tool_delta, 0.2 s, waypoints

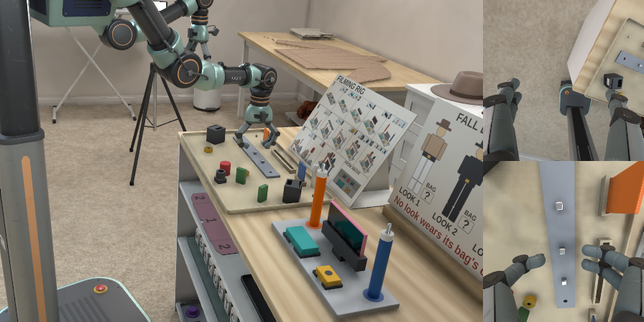R 94 608 1465, 1 100 0, 94 -2 33, 49, tips 0 -34 130, 12 33 132, -12 33 132. L -123 426 1744, 0 100 0, 61 0 -80, 126, tips 0 75 145, 12 -74 147, -12 -74 147. Base. Camera 643, 3 41 91, 100 -8 0

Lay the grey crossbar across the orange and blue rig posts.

R500500515500500500501t500500500i500500500m500500500 L500500500500499500500 B500500500
